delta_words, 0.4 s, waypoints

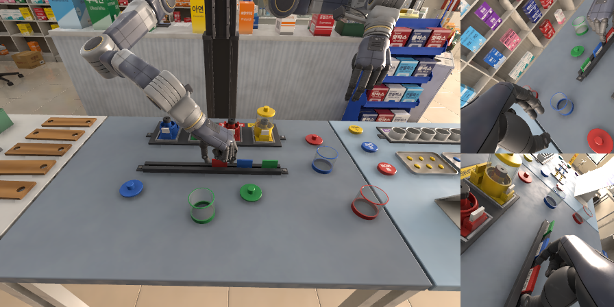R -23 403 456, 0 100 0, 100 0 -1, 34, tips 15 13 124, 15 81 126, 6 43 74, -10 40 66, -22 39 60. L 336 242 558, 0 100 0, 36 0 93, 29, tips 15 -25 125, 23 -69 126, 6 -69 125, -10 -40 66, -21 -39 60. Base. Camera 445, 1 64 77, 100 -2 0

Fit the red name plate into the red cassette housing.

R right 0 close 8t500505500i500495500m500500500r500500500l500501500 L right 0t500500500i500500500m500500500r500500499l500500500 B500500500
